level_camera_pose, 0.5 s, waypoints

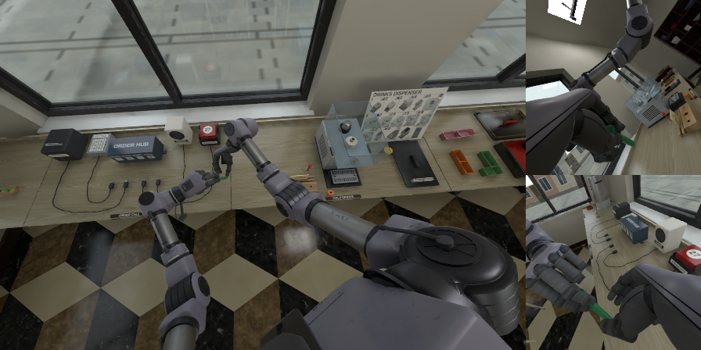R -173 693 308, -7 68 -73, -85 34 40, 31, tips 15 22 124, 22 69 125, 5 69 125, -11 40 63, -27 38 57. L -195 680 264, 53 67 52, -65 72 -26, 1, tips 15 -39 124, 21 -53 125, 5 -56 126, -12 -42 56, -28 -40 51. Base. Camera 942, 0 92 39, 100 0 0
R457673327493568427415534540031t500500500i500500500m500500500r500500500l500500500 L451670316553567552435572474001t500500500i500500500m500500500r500500500l500500500 B500500500

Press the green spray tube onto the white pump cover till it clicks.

R472662337498577436410526534030t500502500m500501500r500500503l500499502 L433663307534578552452562438000t504467482i499517492m500521487r500501500l500501500
